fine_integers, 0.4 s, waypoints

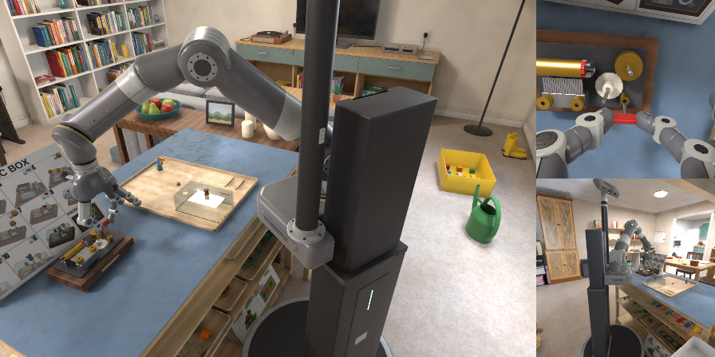R 379 547 919, 0 -1 -100, 61 -79 1, 21, tips 0 -24 176, 30 100 175, 0 20 178, -30 107 171. Base. Camera -539 561 1566, 72 -45 -54, -53 -85 0
37888,54713,91883,29656,10038,-42,2106,0,-2400,17582,3034,9980,17466,0,2036,17777,-3034,10714,17089,0,0,0

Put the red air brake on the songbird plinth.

37957,54814,91660,29654,10038,-44,639,0,-1669,17374,3034,9959,17476,0,875,17394,-3034,10716,17106,5,8,-4
